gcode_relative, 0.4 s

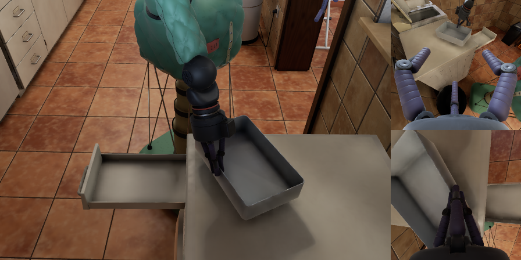R 575 -439 939, 40 -12 -91, -31 -95 -1, 7. L 468 84 1167, 22 -90 -37, -83 -37 41, 102. Camera 924 -855 1579, -52 51 -68, 69 72 1

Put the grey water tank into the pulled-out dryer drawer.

T1 G91 G1 X-29.0 Y-25.6 Z-0.7 A-0.3 B0.0 C12.2 S0.0
T2 G91 G1 X0.1 Y-0.4 Z0.0
